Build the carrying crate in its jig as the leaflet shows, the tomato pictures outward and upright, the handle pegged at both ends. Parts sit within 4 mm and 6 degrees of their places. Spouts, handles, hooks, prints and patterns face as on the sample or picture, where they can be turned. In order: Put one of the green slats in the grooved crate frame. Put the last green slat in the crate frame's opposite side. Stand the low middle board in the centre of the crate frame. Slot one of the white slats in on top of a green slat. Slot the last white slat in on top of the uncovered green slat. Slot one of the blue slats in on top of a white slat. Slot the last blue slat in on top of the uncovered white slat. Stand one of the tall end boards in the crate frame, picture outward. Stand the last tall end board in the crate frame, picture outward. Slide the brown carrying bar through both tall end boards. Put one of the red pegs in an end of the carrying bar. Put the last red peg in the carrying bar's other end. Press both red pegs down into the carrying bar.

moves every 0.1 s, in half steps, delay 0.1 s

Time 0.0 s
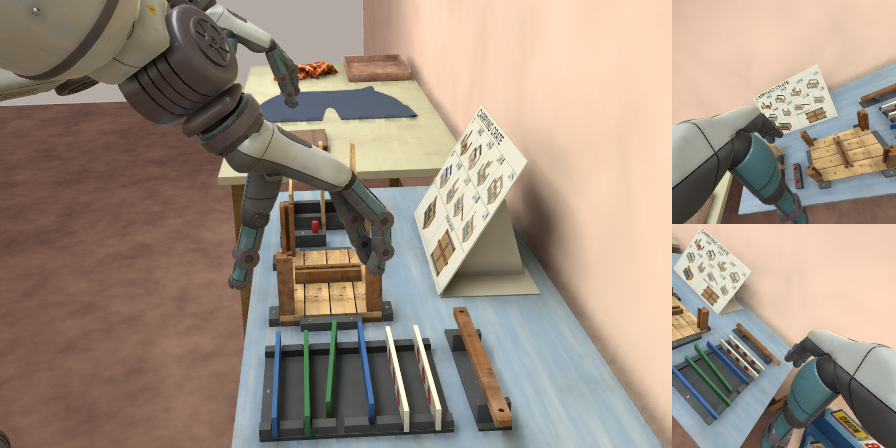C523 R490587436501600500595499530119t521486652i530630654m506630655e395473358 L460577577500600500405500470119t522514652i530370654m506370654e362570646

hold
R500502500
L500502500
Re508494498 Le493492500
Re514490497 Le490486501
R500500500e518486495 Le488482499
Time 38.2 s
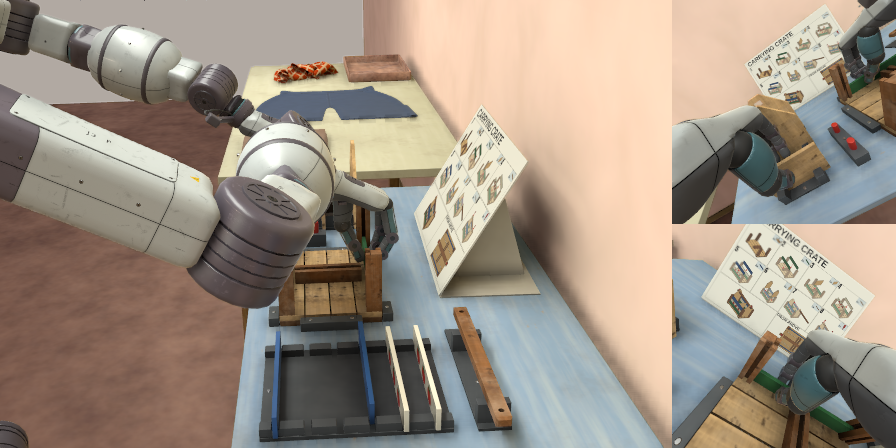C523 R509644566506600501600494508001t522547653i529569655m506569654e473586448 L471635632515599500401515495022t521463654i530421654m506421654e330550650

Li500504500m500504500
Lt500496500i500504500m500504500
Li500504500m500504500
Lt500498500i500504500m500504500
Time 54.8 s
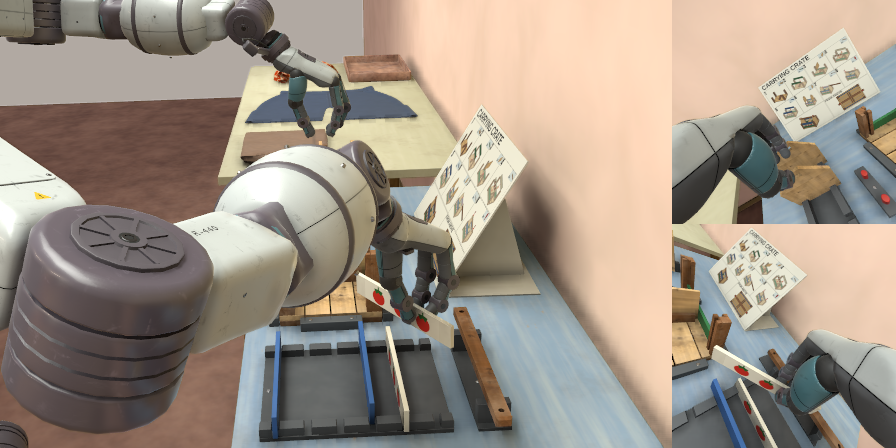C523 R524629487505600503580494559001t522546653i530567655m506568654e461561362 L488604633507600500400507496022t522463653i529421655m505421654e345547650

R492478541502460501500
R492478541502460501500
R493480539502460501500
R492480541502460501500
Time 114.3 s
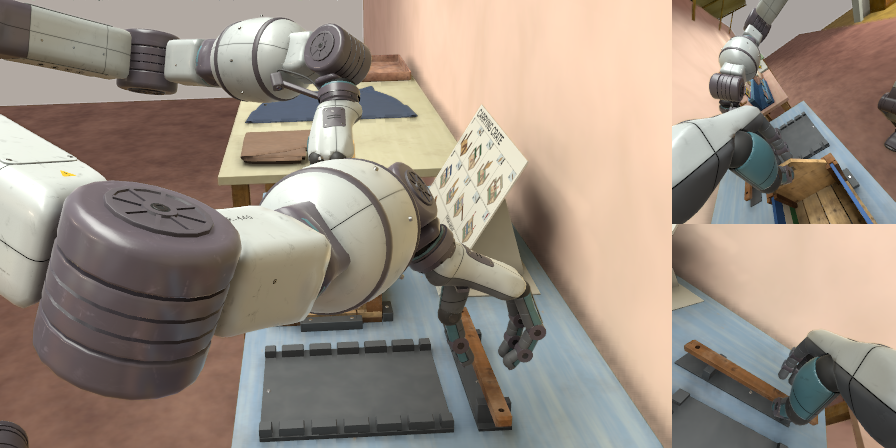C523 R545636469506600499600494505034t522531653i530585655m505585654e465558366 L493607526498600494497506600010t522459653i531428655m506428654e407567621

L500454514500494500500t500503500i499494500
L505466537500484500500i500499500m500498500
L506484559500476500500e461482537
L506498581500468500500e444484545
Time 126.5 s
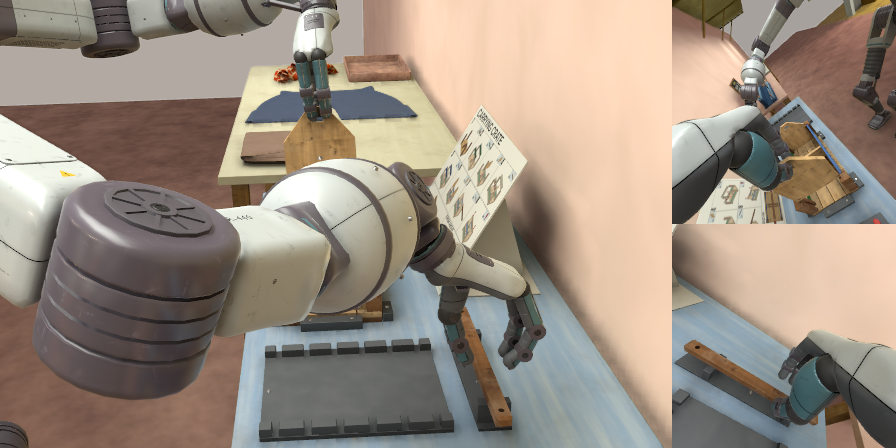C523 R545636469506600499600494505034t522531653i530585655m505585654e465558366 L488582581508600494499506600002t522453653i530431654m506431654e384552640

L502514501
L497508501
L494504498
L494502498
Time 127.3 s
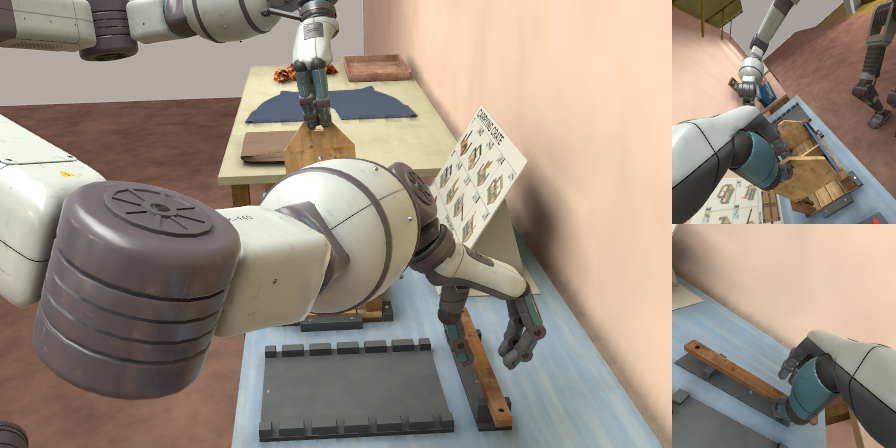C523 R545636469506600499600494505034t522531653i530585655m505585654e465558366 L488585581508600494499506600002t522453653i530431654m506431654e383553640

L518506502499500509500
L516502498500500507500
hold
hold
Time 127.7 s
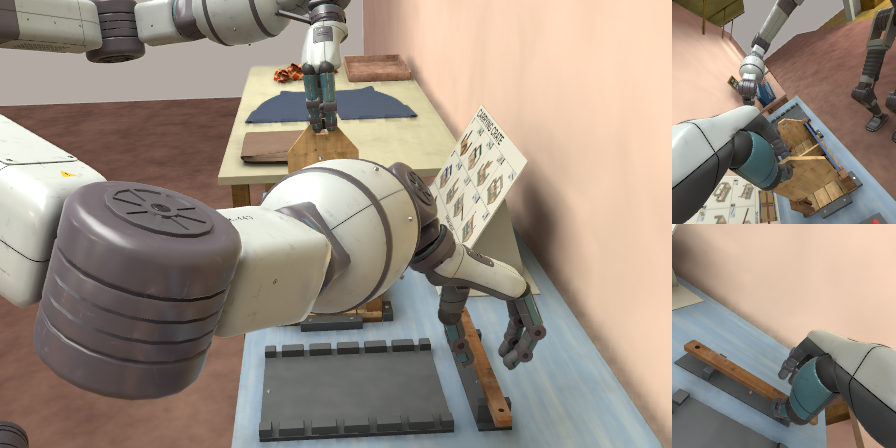C523 R546636469506600499600494505034t522531653i530585655m505585654e465558366 L490587581504600494498506600002t522453653i530431654m506431654e387554638

hold
hold
hold
hold
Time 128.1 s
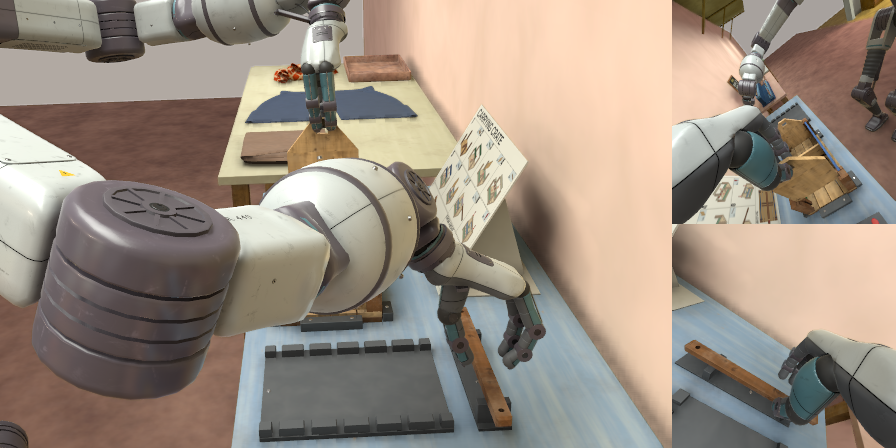C523 R545636469506600499600494505034t522531653i530585655m505585654e465558366 L490586581504600494498506600002t522453653i530431654m506431654e387554638

L500514500e499498502
L500528500
L500542500
L500546500
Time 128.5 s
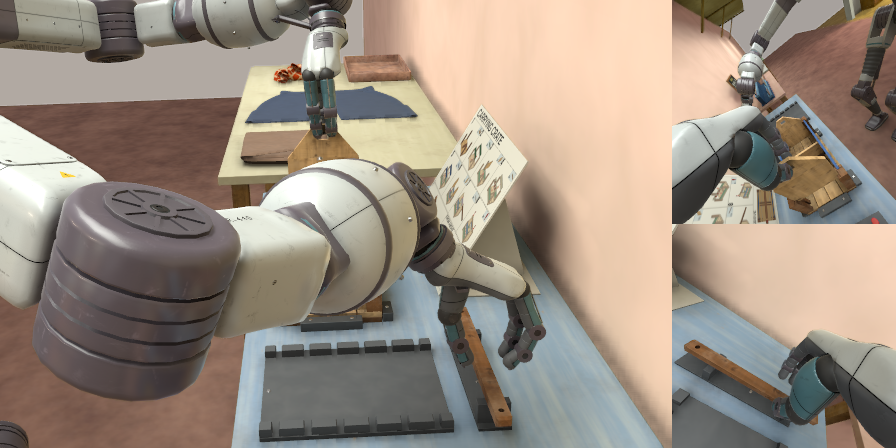C523 R545636469506600499600494505034t522531653i530585655m505585654e465558366 L490590581504600494498506600002t522453653i530431654m506431654e386554638

L500550500
L500548500
L500548500
L500546500e497512498
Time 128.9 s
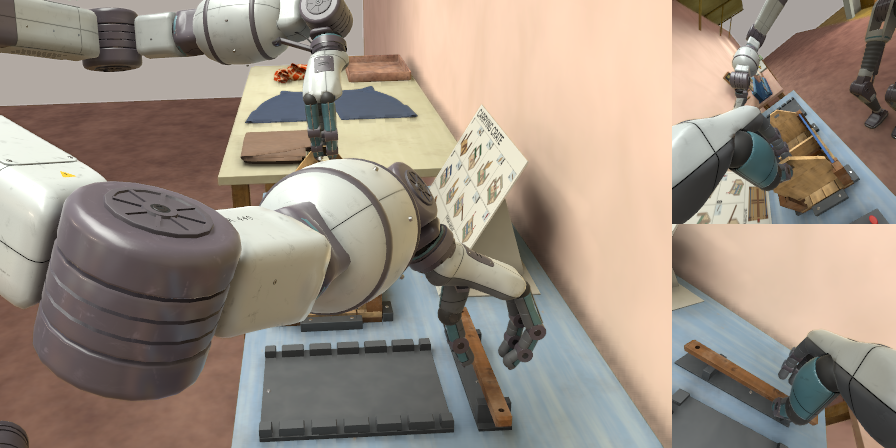C523 R545636469506600499600494505034t522531653i530585655m505585654e465558366 L490600581504600494498506600002t522453653i530431654m506431654e386559638

L500540500
L500528500
L498522499
L500516500
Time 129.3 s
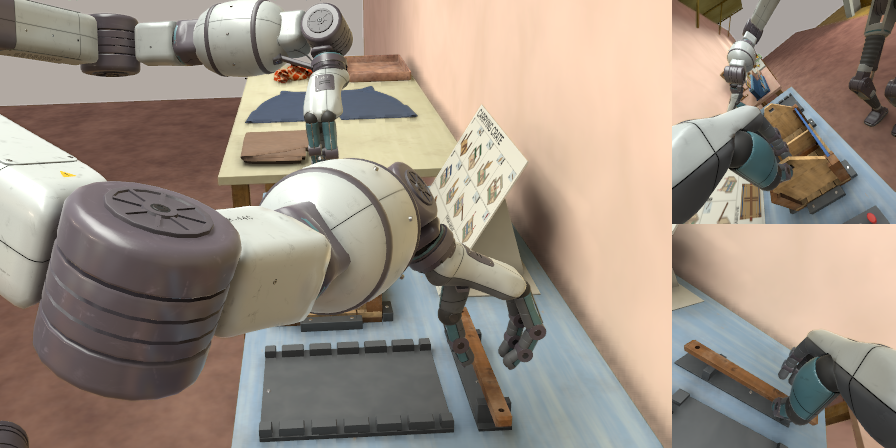C523 R545636469506600499600494505034t522531653i530585655m505585654e465558366 L490608581504600494498506600002t522453653i530431654m506431654e385561637

L500508500
hold
hold
R500512500501500498500 L500500500
R502524501
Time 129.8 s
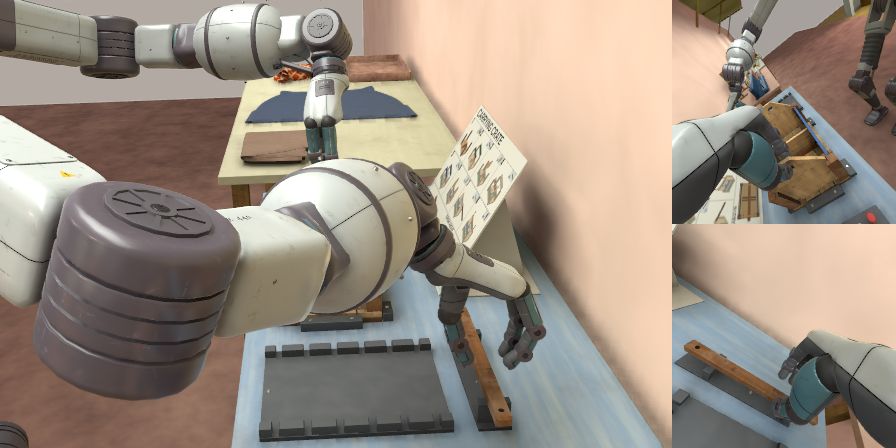C523 R545636469506600499600494505034t522531653i530585655m505585654e465558366 L490609581504600494498506600002t522453653i530431654m506431654e385562637

R500530500
R502528501
R500528500
R500524500
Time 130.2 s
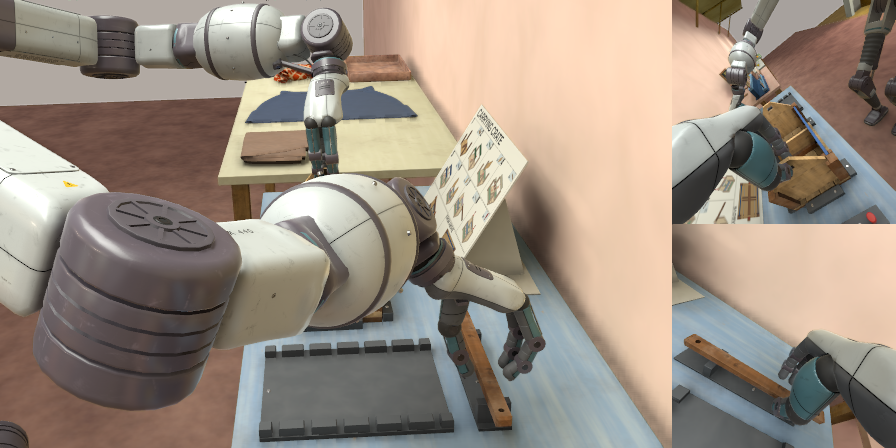C523 R546641469507600500600493505034t522531653i530585655m505585654e465560367 L490610581504600494498506600002t522453653i530431654m506431654e385562637

hold
R500504500
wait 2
Rt500504500i500496500m500497500
Rt500505500i500494500m500495500
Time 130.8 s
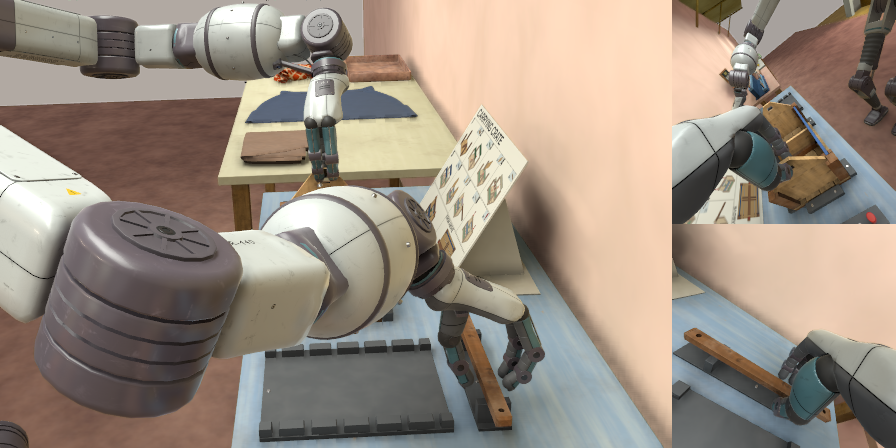C523 R546645469507600500600493505034t522531653i530585655m505585654e465562367 L490610581504600494498506600002t522453653i530431654m506431654e385562637

Rt500505500
Rt500504500i500494500m500495500
Rt500504500i500494500m500495500
Rt500504500i500494500m500495500
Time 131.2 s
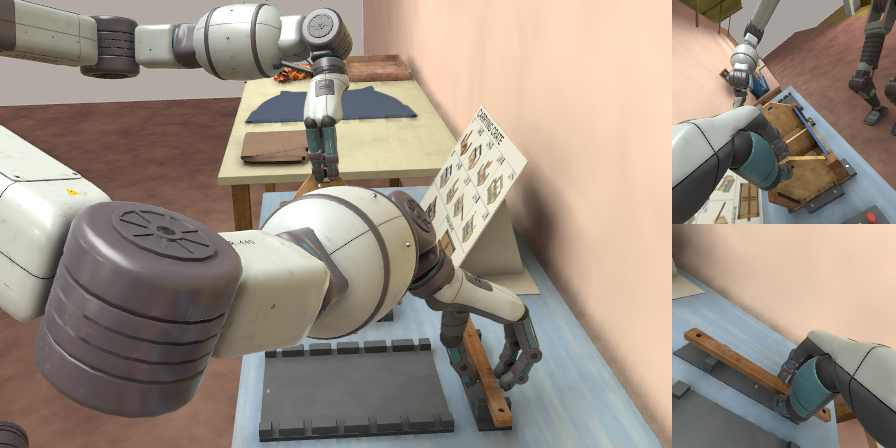C523 R546645469507600500600493505023t522536653i530579655m505580654e465562367 L490610581504600494498506600002t522453653i530431654m506431654e385562637

Rt500504500i500494500m500495500
Rt500499500i500499499m500495500
Rt500502500i500497499m501500500
Rt500509498i500494498m501499499
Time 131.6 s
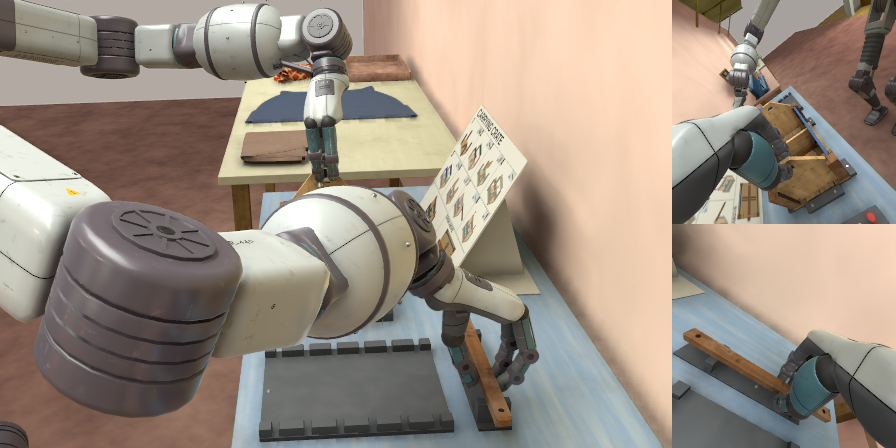C523 R546644469507600500600493505017t522537654i530574655m505574655e465562367 L490610581504600494498506600002t522453653i530431654m506431654e385562637

Rt501516496i500490497m500498498
Rt501518494i499488496m500495497
Rm500495498
Rt502517495i499487496m500494498
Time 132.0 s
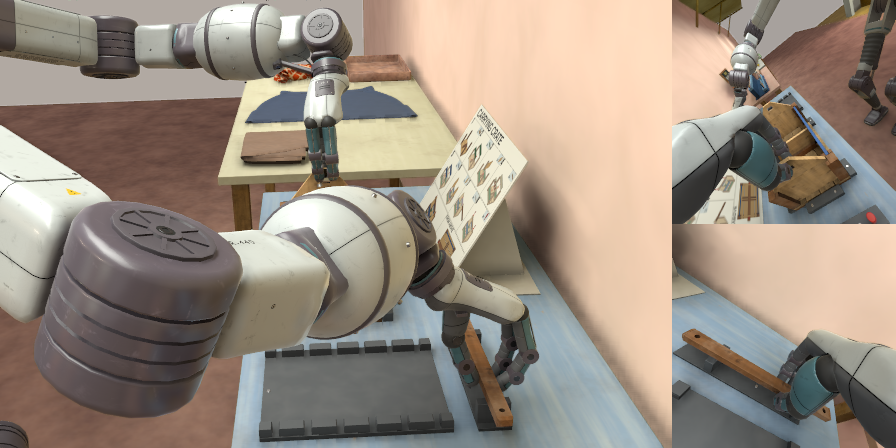C523 R546645469507600500600493505015t521539653i530574655m506575654e465562367 L490610581504600494498506600002t522453653i530431654m506431654e385562637

hold
hold
R500484500e502486497 Lt501492498i500504499m500503499
R498468499e503480495 L500498500t501500500i500501500m500501500
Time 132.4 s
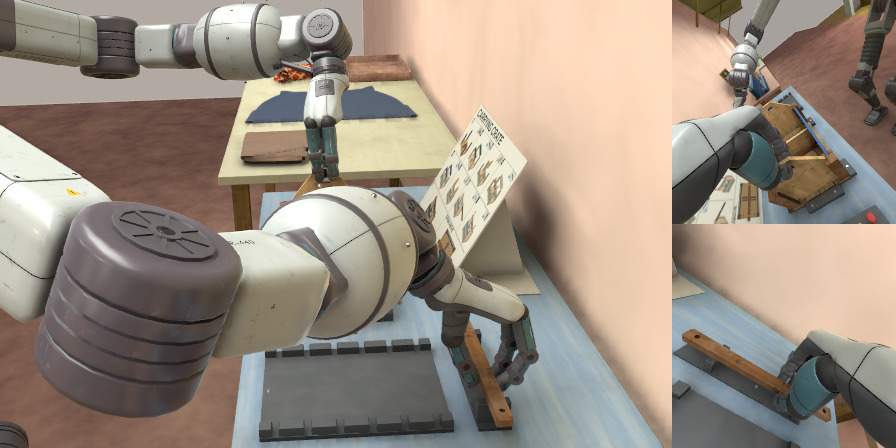C523 R546645469507600500600493505015t521539653i530573655m505574654e465562367 L490610581504600494498506600002t522453653i530431654m506431654e385562637

R493452500500502500500e501476491 Lt500501500i500499500m500499500
R482446502
R461436508 Lt500500499i500499500m500498500
R442432507 L500498500t500501500i500499500
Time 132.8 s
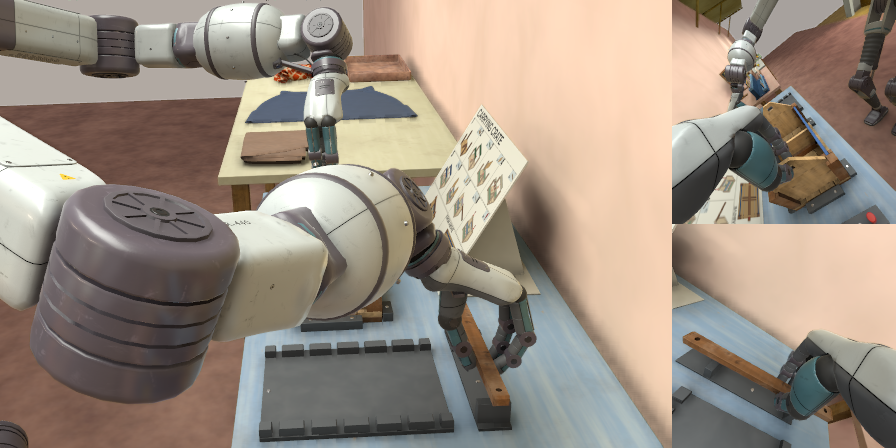C523 R544636469507600500600493504015t521539653i530573655m505574654e465558365 L490609581504600494498506600005t522456653i530430654m506430655e385562637

R430426508 L500482500t500505500i500495500m500495500
R426422511e494468479 L500466500t500509500i500490500m500491500
R424422510e496466481 L499454502500496500500i500491500m500491500
R424422510e495472482 L497456505499492502500
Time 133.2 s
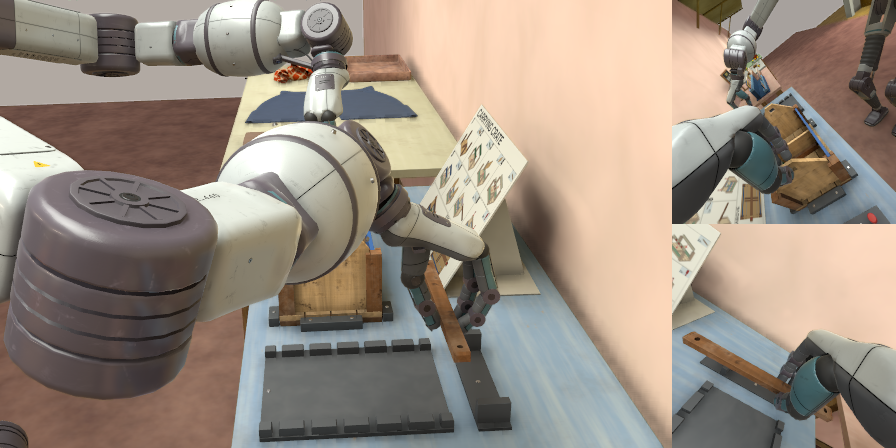C523 R531621471508600500600492504015t521539653i530573655m505574654e463553360 L490606581504600494498506600014t522459653i530425654m506426655e385561637

R423422511e498474489 L497468512499482502500
R420428512e500474493 L494486520500472500500
R410456512 L492502526500464500500
R405484514 L491502528500462500500
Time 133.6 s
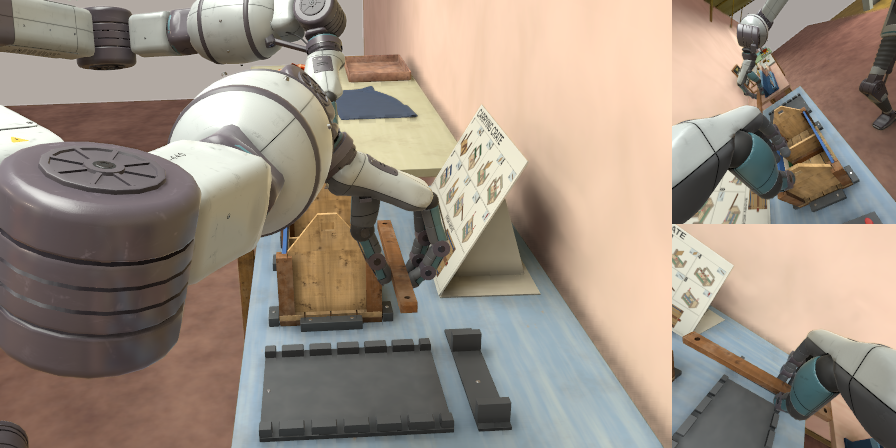C523 R515606473508600500600492504015t521539653i530573655m505574654e462547357 L490600584504600494486506599024t522464653i530420654m506420655e381558640

R417522512 L491502528499460502500
R441548509 L491502525499460502500
R462552506e498522506 L492504526500460500500e448484521
R478538504e501512503 L492502526500460500500
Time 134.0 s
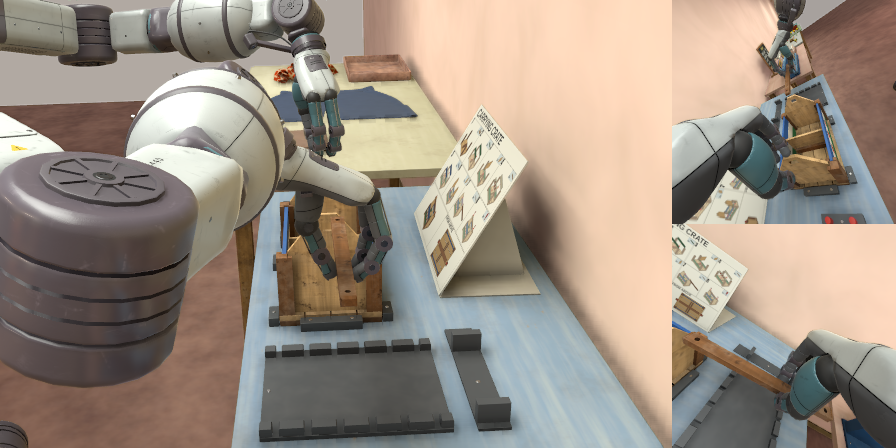C523 R499608475507600500600493504015t521539653i530573655m505574654e461551358 L488600589504600495459506591024t522464653i530420654m506420655e371557644

R490518501 L491506528500460500500
R496508499 L490518527498462499500
L491554528498462499500
L491590528500460500500
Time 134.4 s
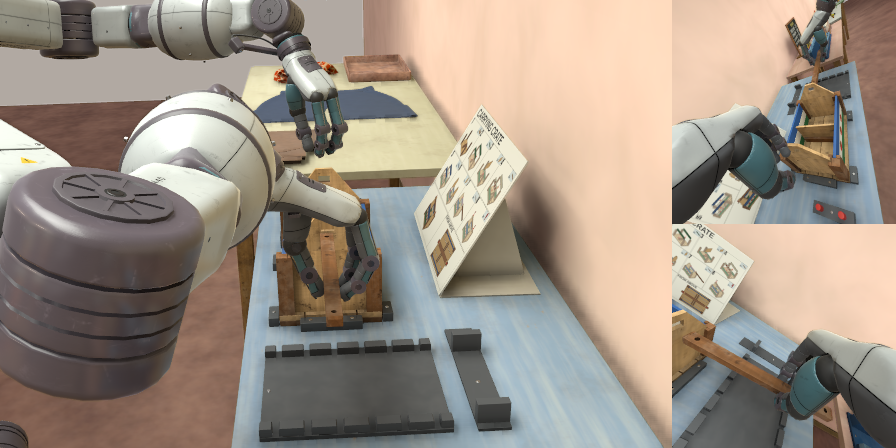C523 R495613475507600500600493504015t521539653i530573655m505574654e461552358 L486602595505600496435506576024t522464653i530420654m506420655e361554647

L491610528500460500500e460516502
L491606525498464499500e468516501
L491592521498470499500e477516499
L494576513500478500500
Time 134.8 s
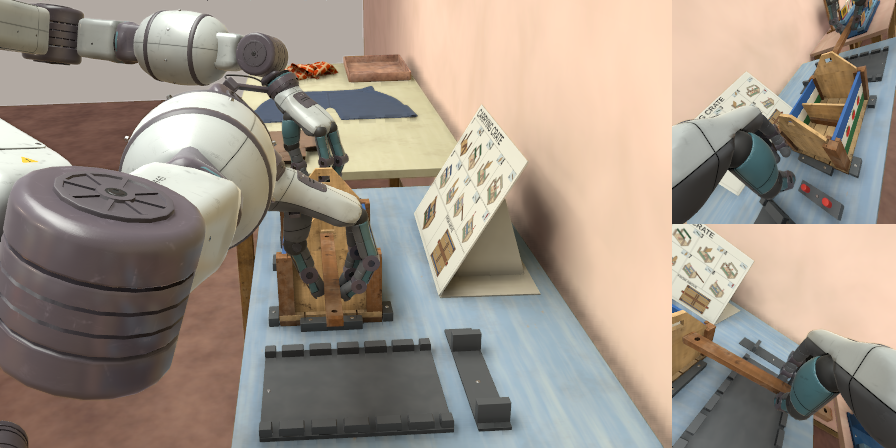C523 R496613475507600500600493504015t521539653i530573655m505574654e461552359 L484624601505600496415506553024t522464653i530420654m506420655e352558647

L499554509501488498500
L499540504
L499522502
hold
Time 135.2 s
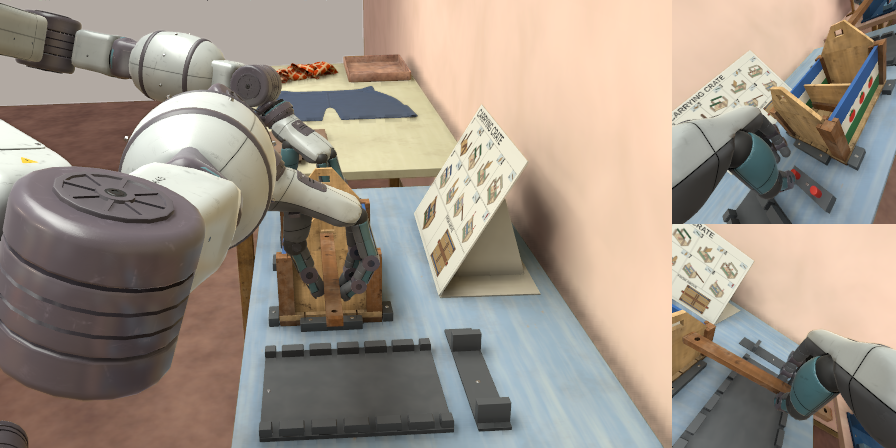C523 R496613475507600500600493504015t521539653i530573655m505574654e461552359 L484634602506600497412507546024t522464653i530420654m506420655e351560647

L500500500
hold
Rt504518495i500488496m501496498
Ri500491497
hold
